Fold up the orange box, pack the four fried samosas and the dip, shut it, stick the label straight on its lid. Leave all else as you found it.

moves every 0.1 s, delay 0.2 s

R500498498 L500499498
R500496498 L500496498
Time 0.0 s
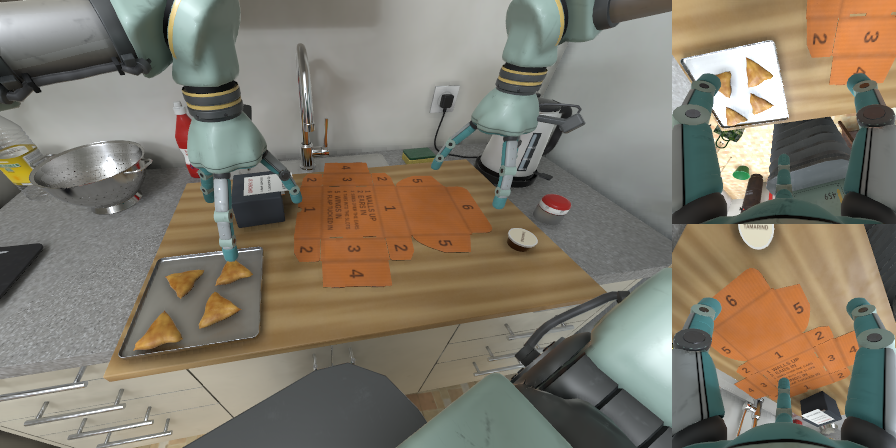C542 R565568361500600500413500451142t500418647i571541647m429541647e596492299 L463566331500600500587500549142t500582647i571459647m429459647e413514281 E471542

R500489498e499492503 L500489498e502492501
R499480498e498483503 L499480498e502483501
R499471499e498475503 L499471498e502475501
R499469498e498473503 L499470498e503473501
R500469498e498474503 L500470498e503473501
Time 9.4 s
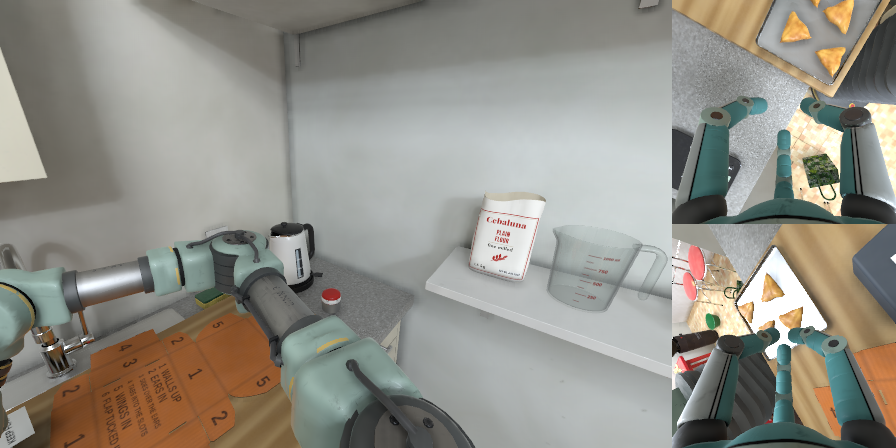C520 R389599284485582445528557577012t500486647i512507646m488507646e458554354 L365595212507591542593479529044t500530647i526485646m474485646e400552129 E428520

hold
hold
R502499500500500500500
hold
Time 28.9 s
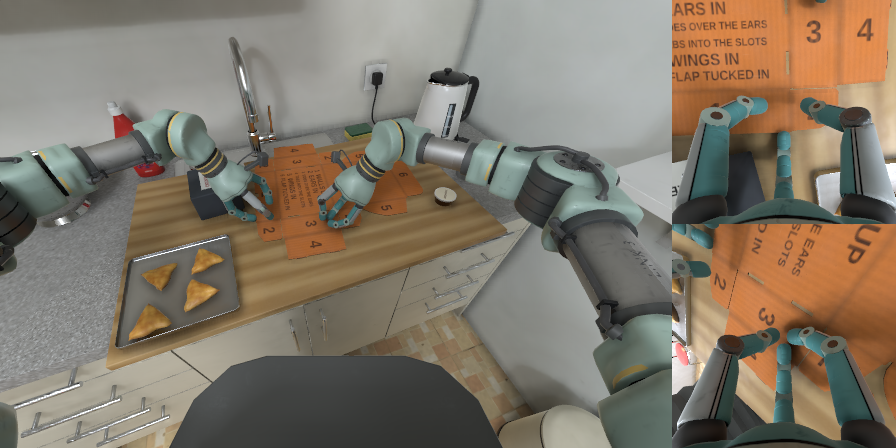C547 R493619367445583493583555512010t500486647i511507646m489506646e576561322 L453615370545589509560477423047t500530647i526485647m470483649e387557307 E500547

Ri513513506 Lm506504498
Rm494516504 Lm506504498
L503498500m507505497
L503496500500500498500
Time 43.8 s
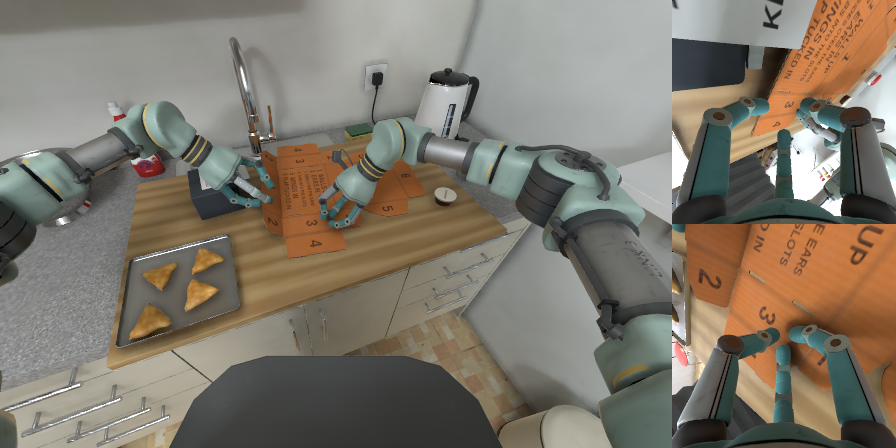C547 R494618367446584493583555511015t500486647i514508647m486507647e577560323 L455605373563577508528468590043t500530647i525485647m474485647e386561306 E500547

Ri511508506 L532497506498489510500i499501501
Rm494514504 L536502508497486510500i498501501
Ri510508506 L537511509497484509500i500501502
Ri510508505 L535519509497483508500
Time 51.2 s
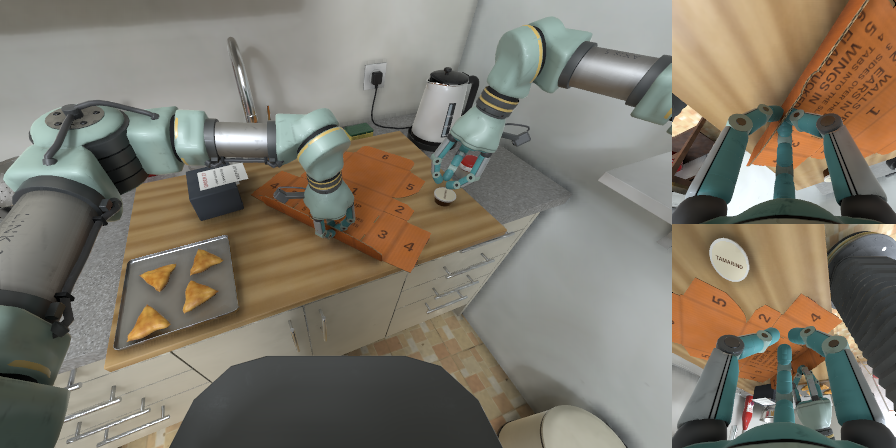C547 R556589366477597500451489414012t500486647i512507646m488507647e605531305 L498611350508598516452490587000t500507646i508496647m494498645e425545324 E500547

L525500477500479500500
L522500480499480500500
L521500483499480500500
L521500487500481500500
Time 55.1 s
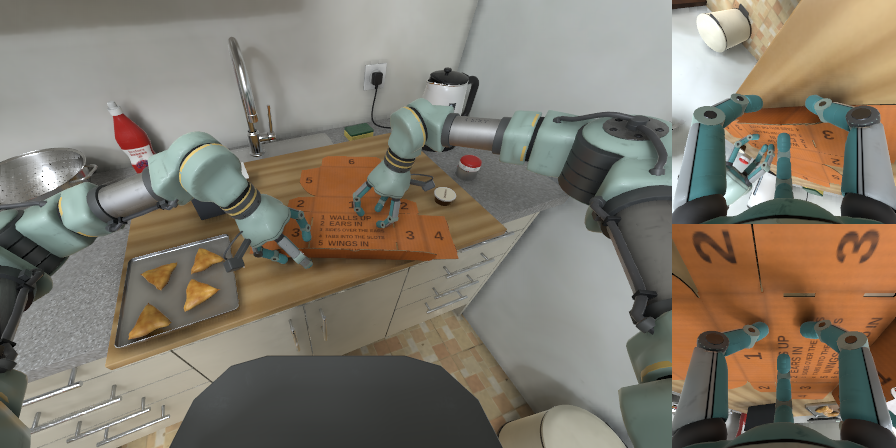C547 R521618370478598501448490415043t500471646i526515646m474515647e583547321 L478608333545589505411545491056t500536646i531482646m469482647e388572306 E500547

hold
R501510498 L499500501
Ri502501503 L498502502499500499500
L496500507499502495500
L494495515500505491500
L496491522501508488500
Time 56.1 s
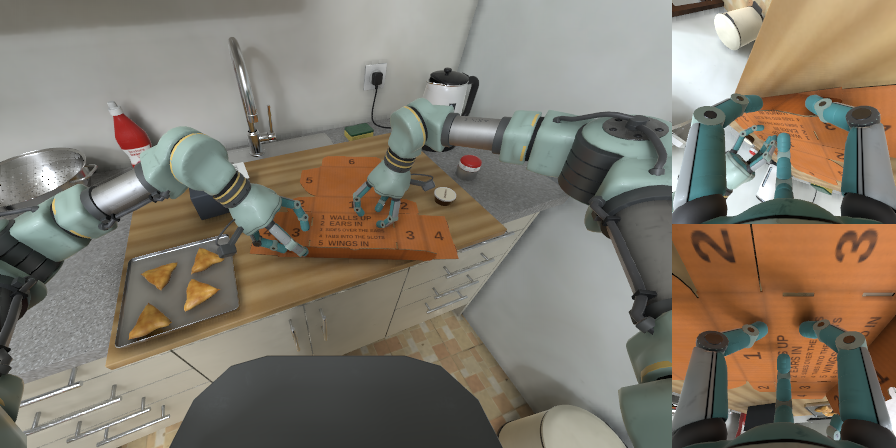C547 R521618370478598501448489415043t500470647i525514647m474515647e583547321 L477606340556583501417556498056t500536646i531482646m469482647e387575304 E500547

Ri503503502 L537499507500512500500
L537500496500511500500
L533499486501510500500
Rt500494502 L526500480501509500500t500499500
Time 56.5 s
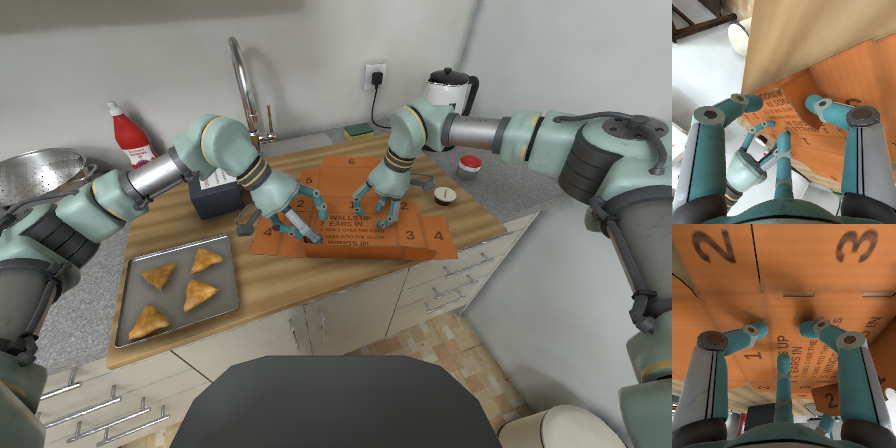C547 R521618370478598501448489415043t500471647i525514647m474515647e583547321 L487606346558581492420559510056t500536646i531482646m469482647e397574311 E500547

Ri504502502 L518499479500507500500
L511490487500503500500
Ri504503502 L504472499500496502500
L494461515500491503500
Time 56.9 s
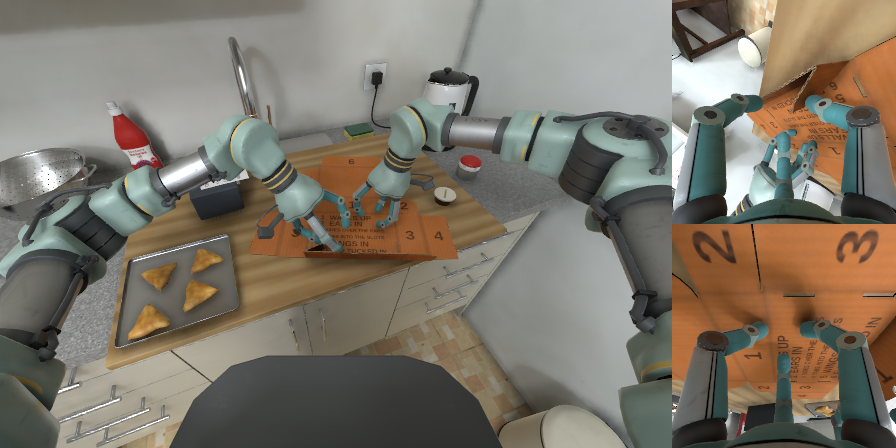C547 R521618370478598501448489415043t500471647i525515647m474515647e583547321 L497606340557581486421558520056t500536646i531482646m469482647e404574315 E500547

Rt500493502 L481463531500487504500
L468477542499485505500
L460492548499485505500
Ri505503502 L456504550500485505500
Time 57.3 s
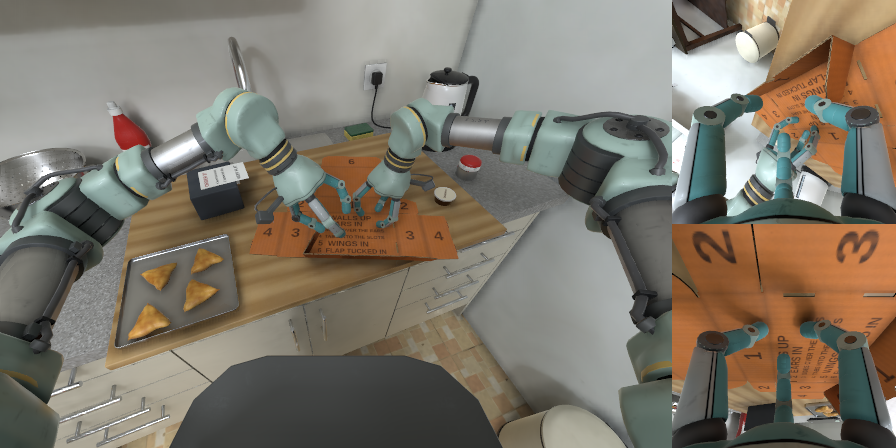C547 R521618370478598501448489415043t500471647i525515646m474515647e583547321 L495595344555583490418556513055t500536646i531482646m469482647e404567317 E500547

L455509551500485505500
L457514550500484506500
Rt500492502 L460520548500484506500
L469529543501485505500
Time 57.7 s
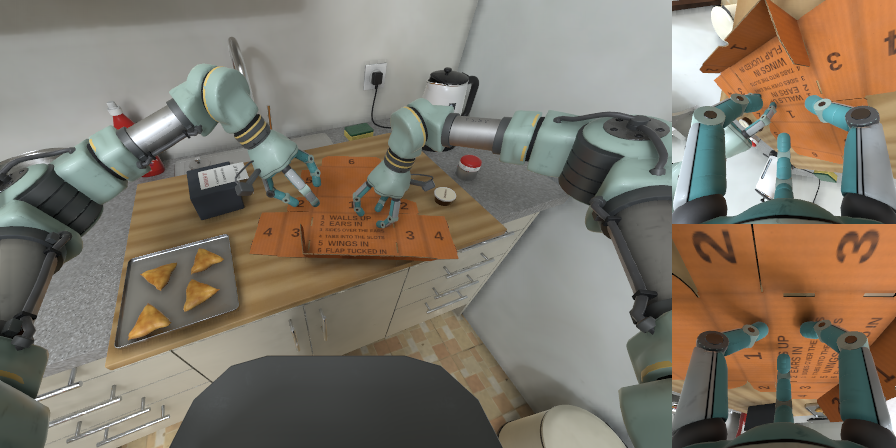C547 R521618370478598501448490415043t500471646i526515646m474515647e583547321 L480594363551586500414551497055t500536646i531482646m469482647e401561316 E500547

L480538534501486505500
Ri505503503 L491541525500488504500
Rt500492502 L498538516500490504500
L501527510500493503500
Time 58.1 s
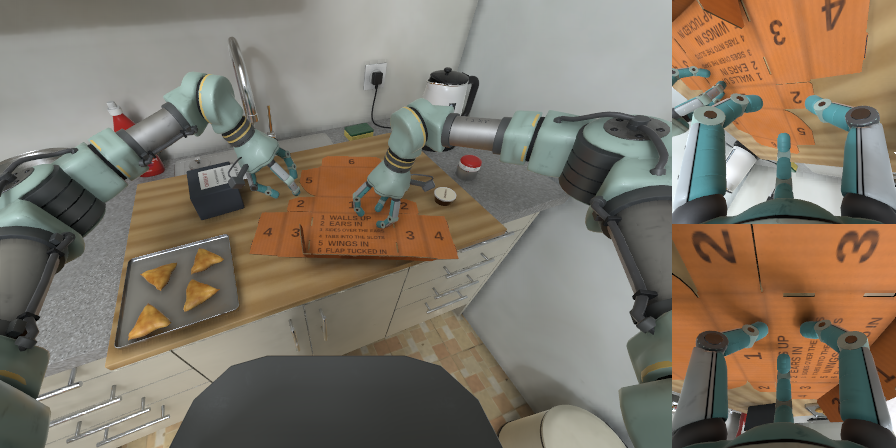C547 R521618370478598501448490415043t500471646i526515646m474515647e583547320 L468604379544589509413545480055t500536646i531482646m469482647e402563316 E500547

Ri505504503 L501514504
Rt500492502 L501504501
hold
Ri506504503
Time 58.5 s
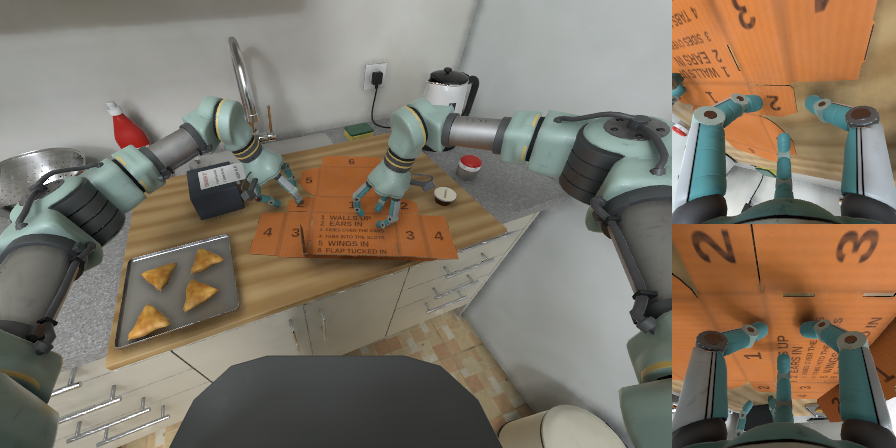C547 R521618370478598501448489415043t500470646i526514646m474515647e583547320 L467615384540591513414542471055t500536646i531482646m469482647e405568317 E500547

hold
L501501500t500495500i496502500m505503500
Ri506505503 L503505501500500501500
L506506501i496502500
L510504500t500497499i496502499m504503498
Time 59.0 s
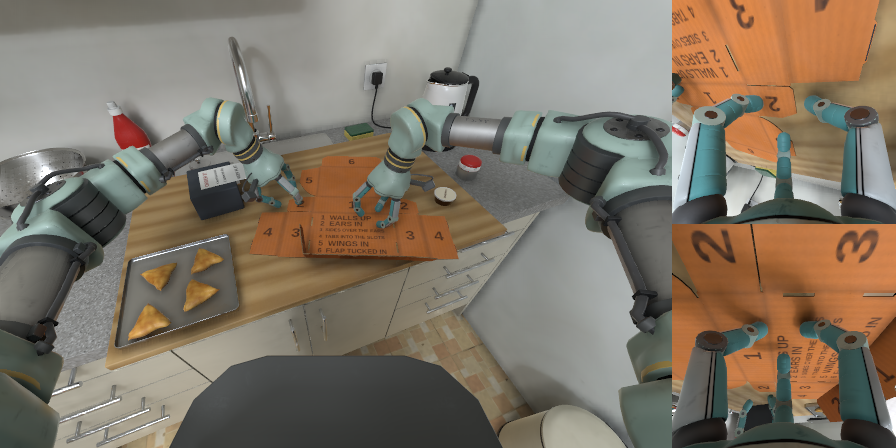C547 R521618370478598501448489415043t500470646i526514646m474515647e583547320 L467616384540591513414542471051t500533646i530483646m470483647e405568317 E500547

L512503499500500501500t500491497i487507496m513508495
L512502499t500485495i480512492m520512491
L509500500500500499500
Rt500493502i507506503 L507498499500501497500t500505502i508495503m491494504
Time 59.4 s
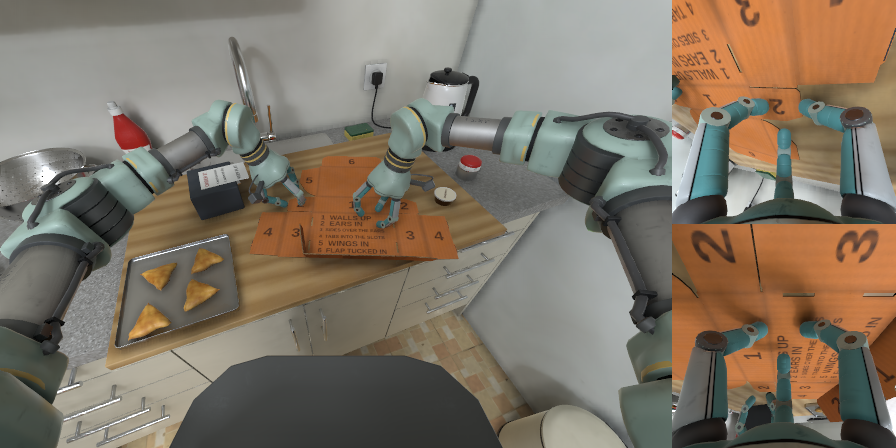C547 R521618370478598501448489415043t500470646i526514646m474515647e583547321 L470617384538591513413540471033t500526645i521487645m479488644e408568318 E500547

L507497499502501493500t500506503
L505496498503500488500t500506502i515491506
L501496497504500485500t500503502m493496502
L499495496505500483500t500501501
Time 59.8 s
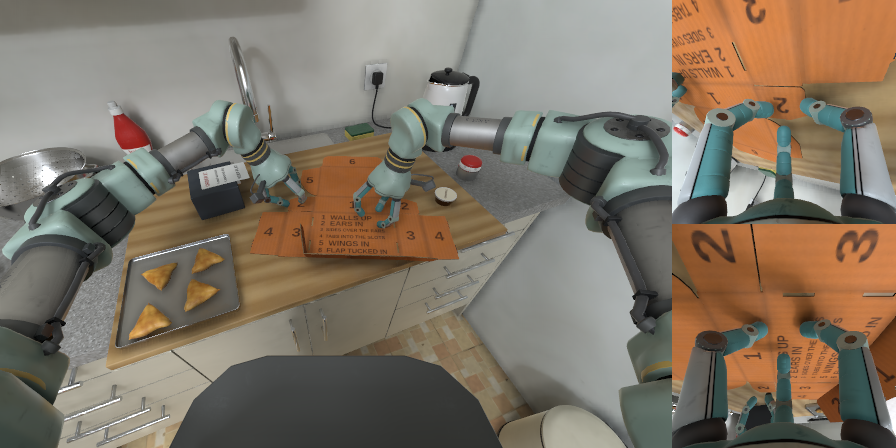C547 R521618370478598501448489415043t500470646i526514646m474515647e583547320 L471616384542590514415544473038t500531647i522487645m478487646e408569318 E500547

L500492496504500485500
L500489497503500487500t500498500
L502486498502500491500t500496499
L505485499t500494498
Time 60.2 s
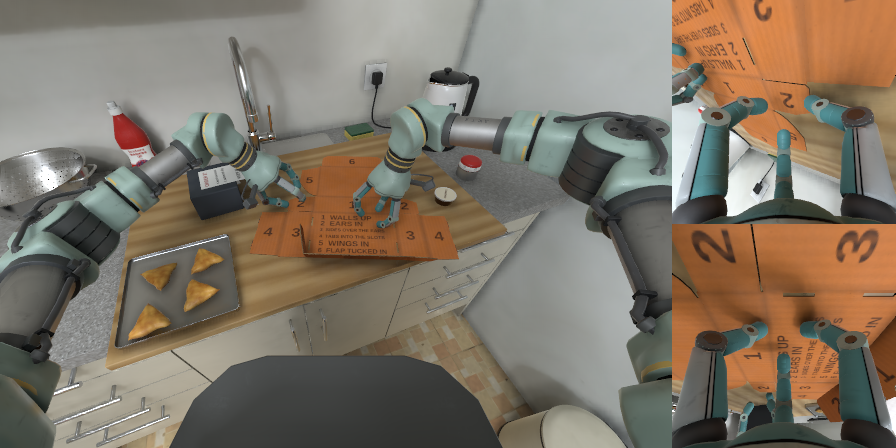C547 R521618370478598501448489415043t500470646i526514646m474515647e583547320 L471614383557580519424560475047t500535648i525485646m474485647e401575313 E500547

Ri508507504 L508485499t500493498
Rt500494503 L512484500500500501500t500493498
L513487500499500502500t500492498
L511492500t500492498
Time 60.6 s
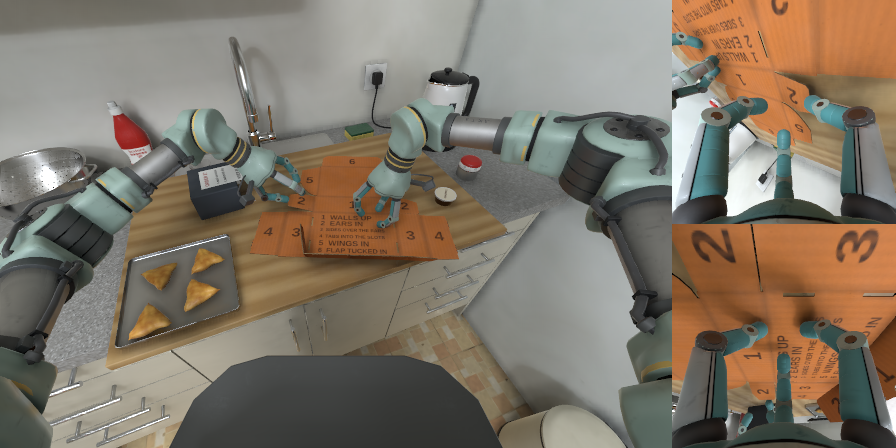C547 R521618370478598501448489415043t500470646i526514646m474515647e584547321 L471609383561576520427564476046t500534647i525485646m474485647e399576312 E500547

Rt500494502 Lt500492498
Lt500493499
hold
Ri508507503
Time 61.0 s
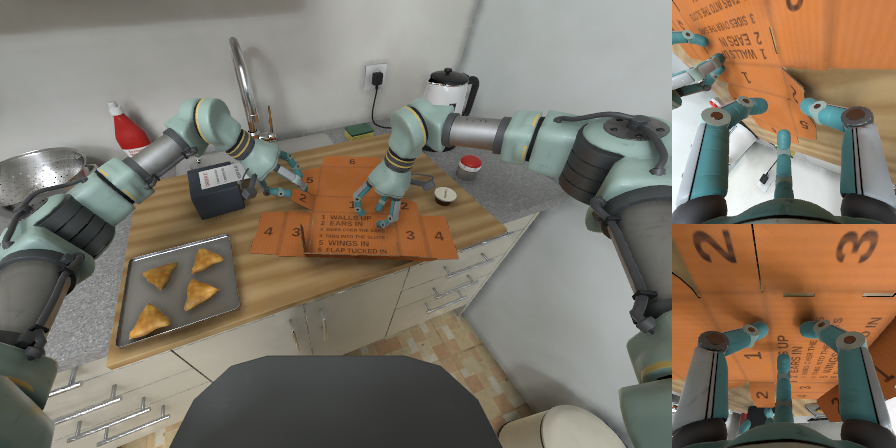C547 R521618370478598501448490415043t500471647i525515647m474515647e583547321 L473606384559578519426562475042t500528646i525485646m474485647e401572314 E500547

Lt500500501
Rt500494501i509508503 Lt500502501
Lt500503502
L507498501499499502500t500503502
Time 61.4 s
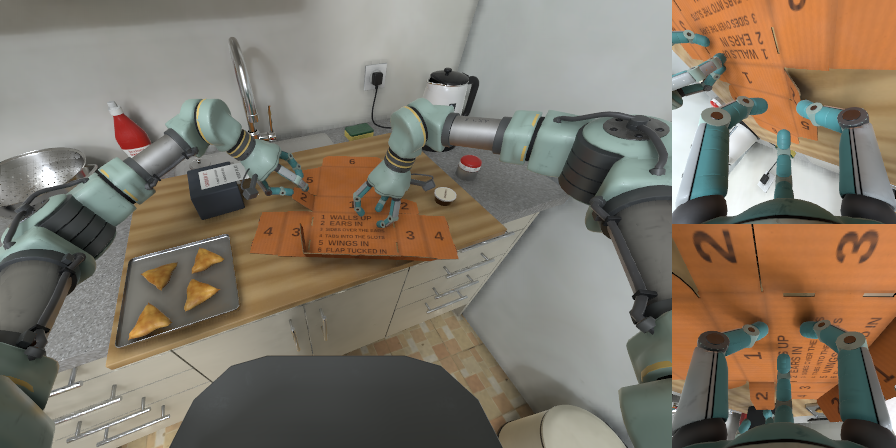C547 R521618370478598501448490415043t500471647i525515647m474515647e583547321 L473606384560578519426563475040t500525645i525485646m474485647e401573314 E500547

L515493501498498507500t500503502
Ri509508503 L525489502496496511500t500503501
Rt500494501 L532488502495494514500
L537492502494492514500
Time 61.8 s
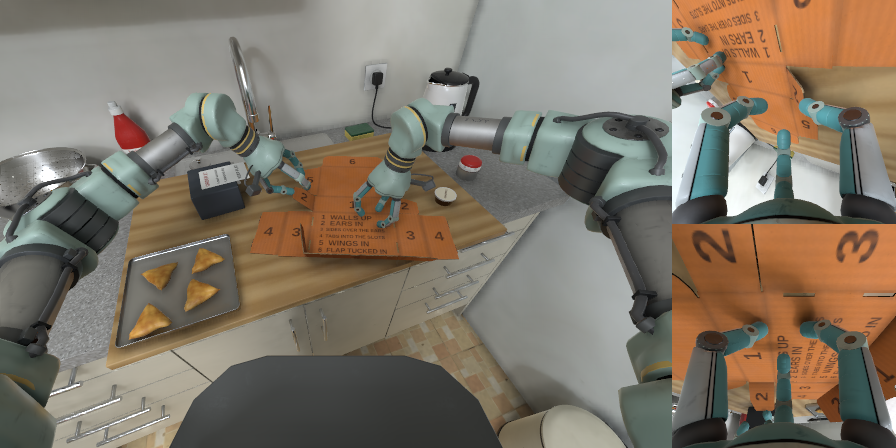C547 R521618370478598501448489415043t500470646i526515646m474515647e584547321 L475604384555581519423558473042t500529647i525485646m474485647e403571315 E500547

L539499502495491512500t500502501
Ri510508503 L538508502496491510500
Rt500494502 L535514501497491507500t500503501
L530517500498492505500
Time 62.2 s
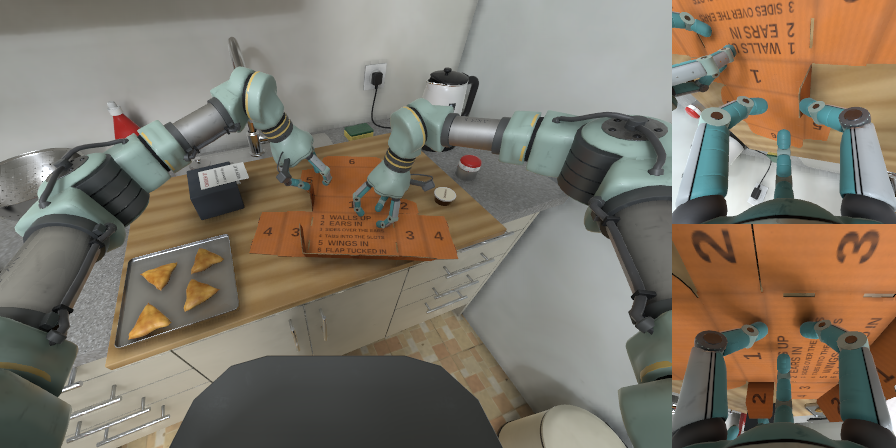C547 R521618370478598501448489415043t500471646i525515646m474515647e583547321 L487602384539590518418543462043t500530647i526485646m474485647e415561322 E500547

Rt500499501i500500501m504498499 L525521499499493502500
Rt500504499i493495498m509495497 L520522499
Rt500508498i488492496m513493495 L515521499
Rm510495496 L510517500t500499500
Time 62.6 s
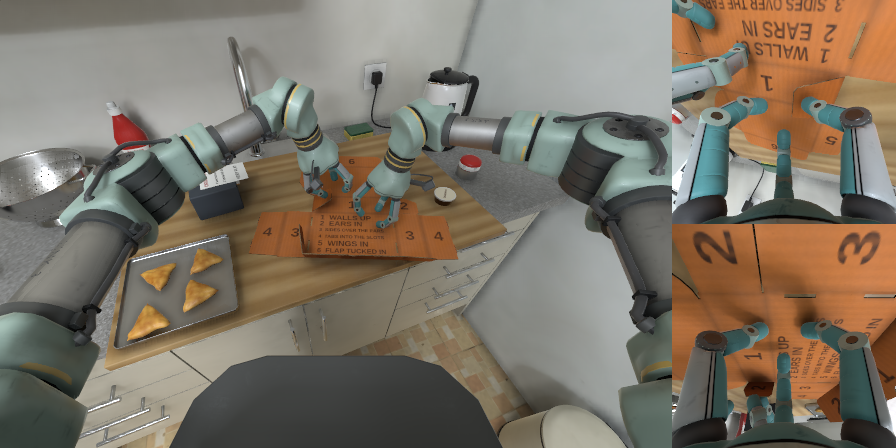C547 R521618370478598501448489415042t500471646i525516646m475514646e583547320 L497609384532593519420537453044t500531647i526485646m474485647e427562325 E500547

Rt500504500i496496499m503499499 L506511499
Rt500492504i510505504m489506504 L500495498500501500500t500499499
Rt500489505 L493475498500505499500
Rt500487505i510506503 L483455498501508499500
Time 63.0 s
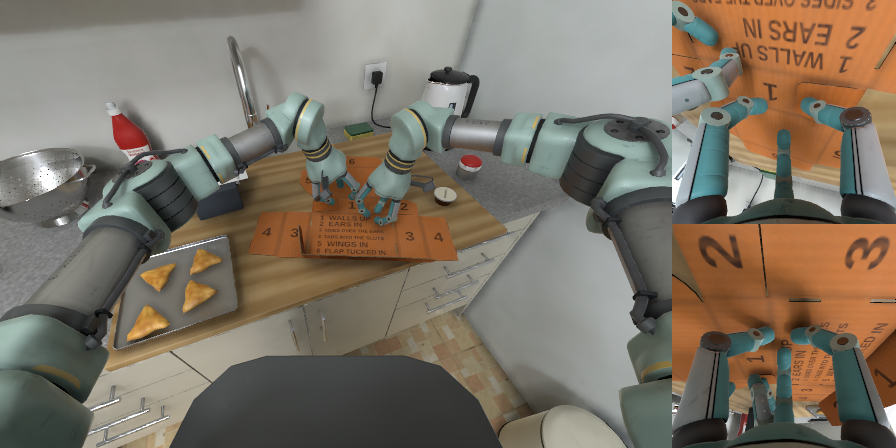C547 R521619370478598502448490415021t500479643i515509643m485509643e583548320 L500614384532593519420537453043t500530647i526485646m474485647e431565324 E500547

Rt500487505i510506503 L471444496501511499500
Rt500486504i510506503 L458452488500512499500
Rt500485504i510507503 L446470480500512499500
Rt500485504i510506503 L437488474500512499500
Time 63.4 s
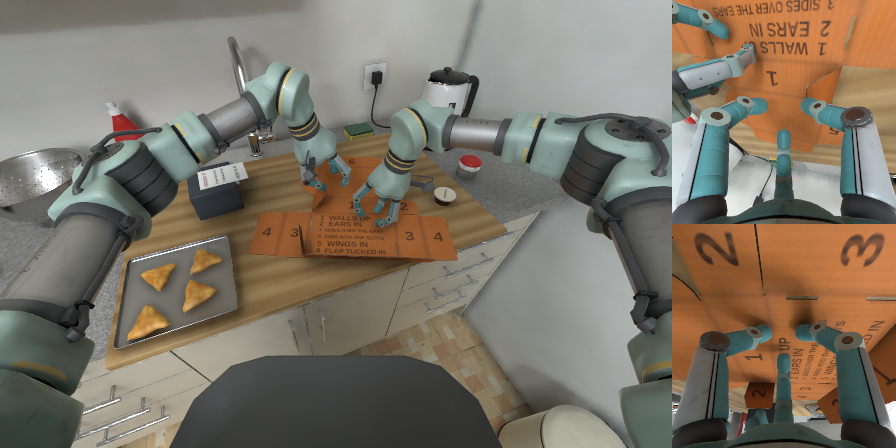C547 R520619370478597502448490415036t500476645i521512644m474515646e583548320 L494599383534593516416538461043t500530646i526485646m474485647e426558325 E500547

Rt500484505i511507504 L434499471500512499500
Rt500484505i511507504 L436507471499513499500
Rt500483505i511507504 L439517471499513499500
Rt500484504i511507504 L448529474499512499500
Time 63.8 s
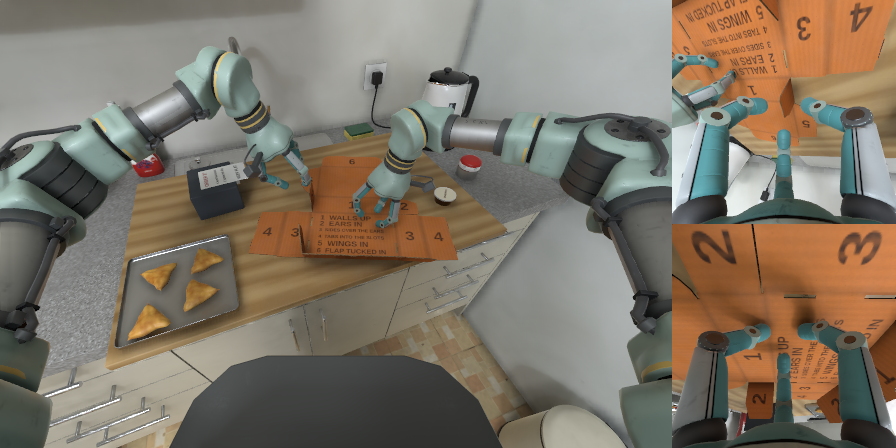C547 R521618370478597502448490415040t500473645i524513645m474515646e584548320 L472595374538592511412539475043t500530646i526485646m474485647e406555319 E500547

L461540479500511499500
Rt500486503 L475544484500510500500
L485540489500508500500
L492528493500505500500
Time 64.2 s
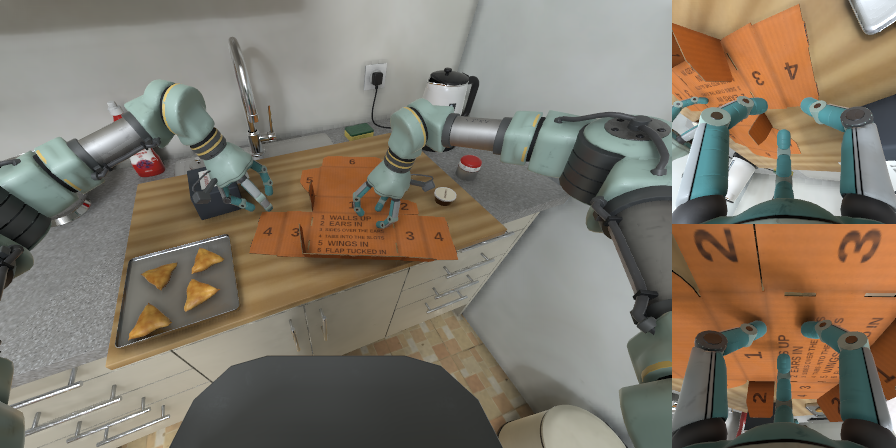C547 R521618370478598502448490415046t500468647i526516647m474515646e584547321 L454606365540591505409541488043t500530646i526485646m474485647e389561308 E500547

Rt500490502 L497514496
Ri509504502
Rt500491502 L501500500
Ri508503502
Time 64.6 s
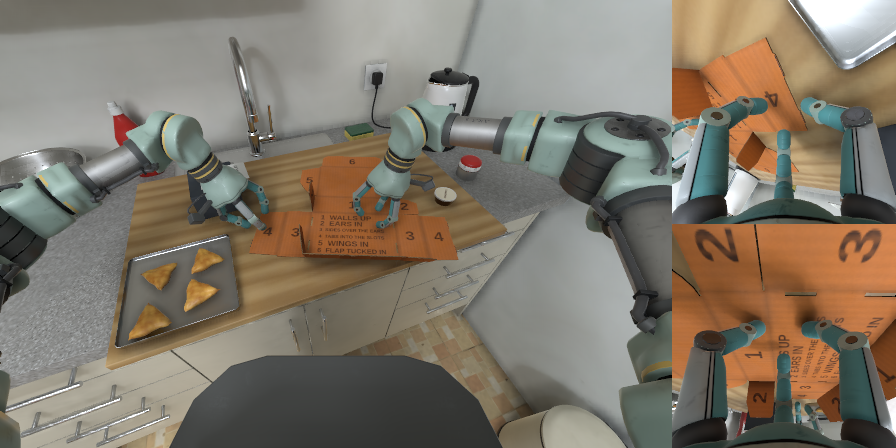C547 R521618370478598502448490415046t500467647i526516647m474515646e584547321 L450615363541591503409541494043t500530646i526485646m474485647e385567305 E500547

Rt500492502
Rt500493502
hold
Rt500494502 L502503498
Rt500495502i508502503 L504506496500501500500
L507505496
Rt500496502i508501503 L511502497
L513502498
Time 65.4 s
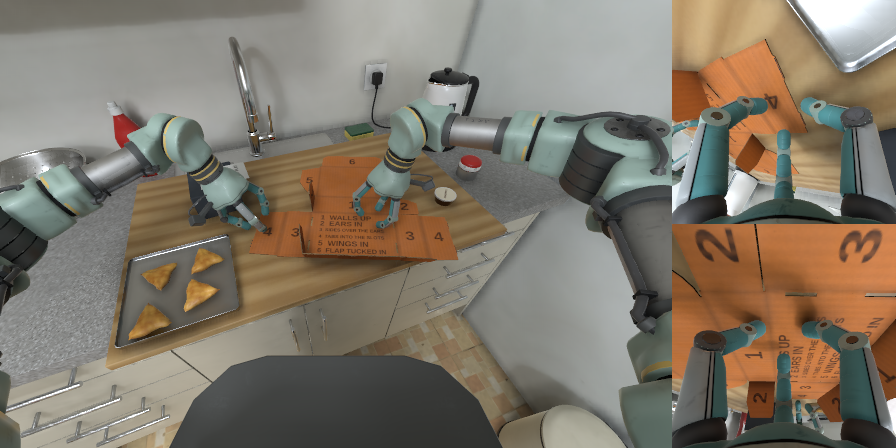C547 R521618370478598502448490415046t500468647i527517647m474515646e583547320 L451617362541591503409541494043t500530646i526485646m474485647e385567304 E500547

Rt500497501i507501502 L512502499t500501501
Rt500498501i507500502 L509501499500500498500
L505500500500500496500
Rt500498501 L501499500500500491500
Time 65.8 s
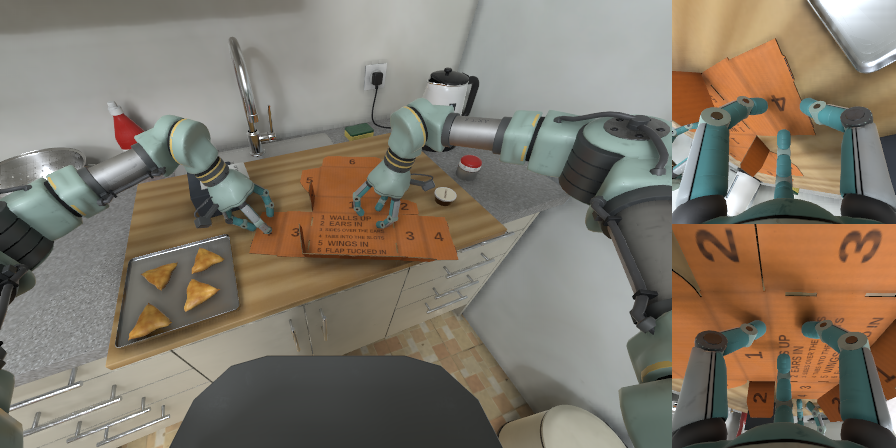C547 R521618370478598502448490415046t500468647i526516647m474515646e583547321 L454617362540591503409541494043t500529646i526485646m474485647e386568305 E500547

Rt500499501i507499502 L499497499500500486500t500501501
L498494499501500483500
L498492499501500483500
Rt500500501i507498502 L498490500501500486500
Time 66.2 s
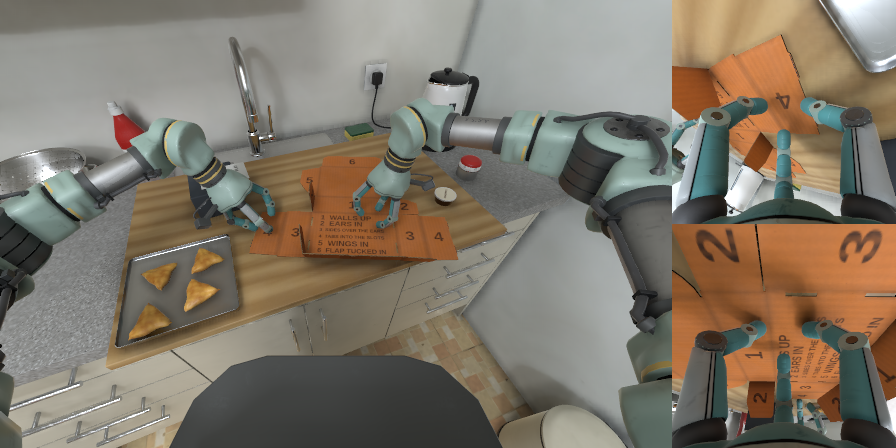C547 R521618370478598502448490415046t500468647i526517647m474515646e583547321 L454616362549587503413549494044t500531647i526485646m474485647e385570303 E500547

L499488500501500489500t500498499
Ri506497502 L502487500t500497499
L505487499t500496499
Rt500501500 L509486499500500501500
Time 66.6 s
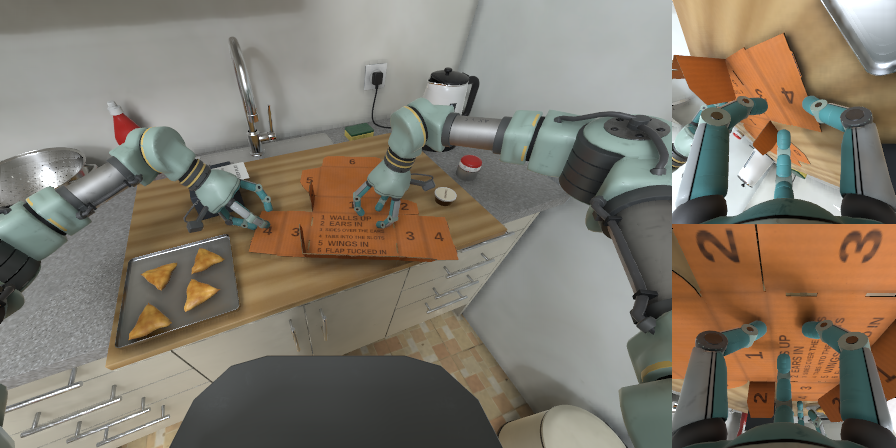C547 R521618370478598502448490415046t500469647i527517647m474515646e584547320 L454613361563577504423564495045t500533648i526485646m474485647e381574299 E500547

Ri506496502 L513485499499500503500t500495499
L517485499499500504500
L519486499500500504500t500494498
Rt500502500i506495501 L523487499500500504500
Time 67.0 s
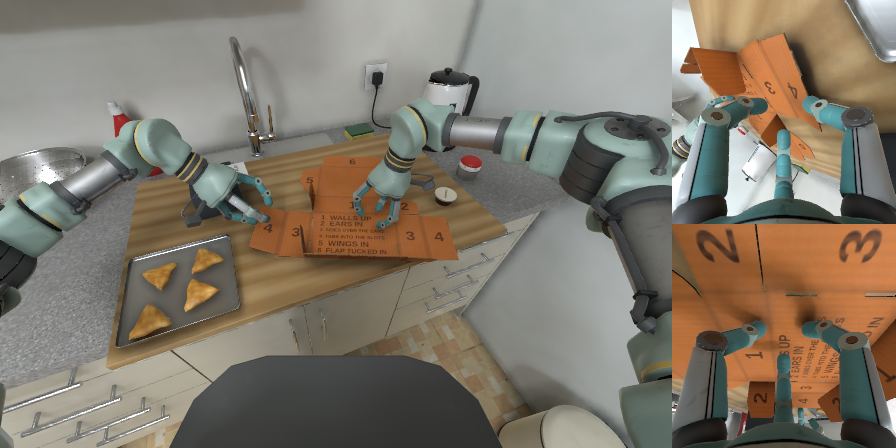C547 R521618370478598502448490415046t500469647i527517647m474515646e584547320 L455608361564577504423564495045t500533647i526485646m474485647e381572300 E500547

L523490499499500503500t500494499
L509496500499500501500
Rt500503499 L489504501500500498500
Ri505494501 L476509501501500495500t500502501
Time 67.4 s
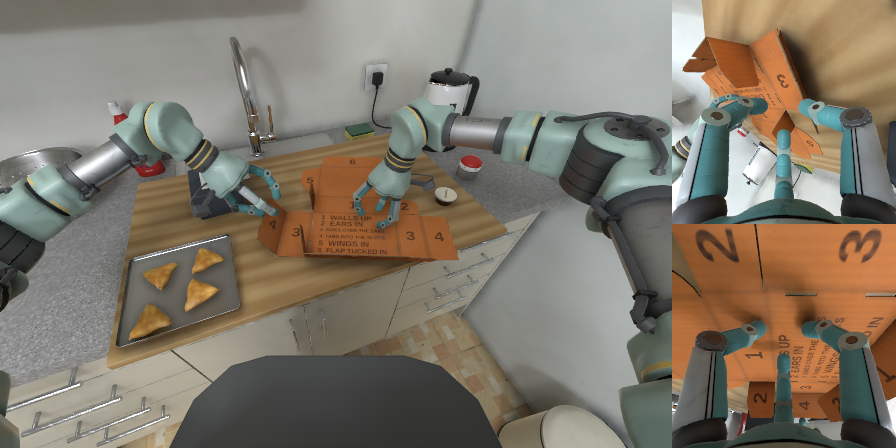C547 R521618370478598502448490415046t500468647i527517647m474515646e584547321 L461602361560580504420560495041t500527645i526485646m474485647e385568304 E500547

L474511500501500494500t500503501
Ri505493502 L481513500t500504501
Rt500502500 L488518500
L501517500
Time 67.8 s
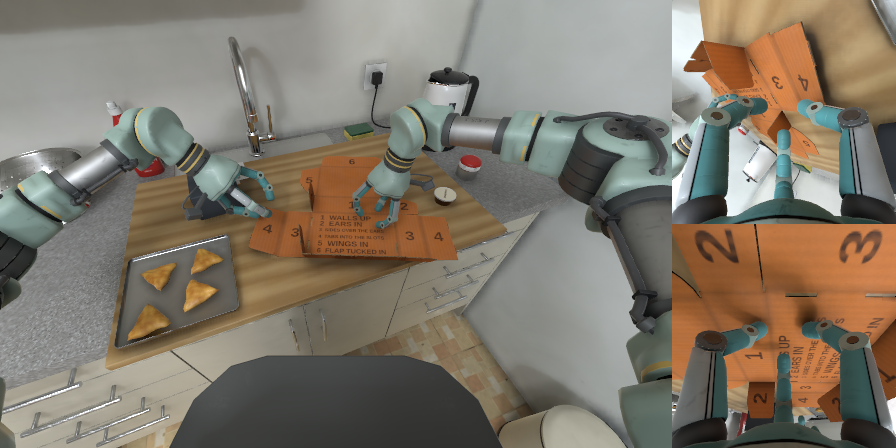C547 R521618370478598501448489415045t500470646i526517646m474515646e583547320 L455605361563578504423563495041t500527646i526485646m474485647e381570300 E500547

L511513499
Ri506494502 L517506499
Rt500502501 L517501499
L515500499
